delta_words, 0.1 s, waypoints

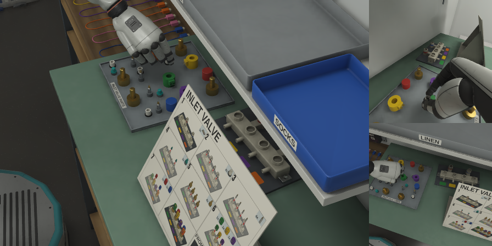R -83 1040 1427, 38 90 20, 52 -3 -85, 1, tips 21 51 177, 22 83 179, 9 64 89, -15 60 80, -31 60 72. Base. Camera 1130, -2 68 74, 100 3 0

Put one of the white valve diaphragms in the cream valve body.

R right 0 close 1t501511497i502490497m500500500r500500500l501499500 B524432500
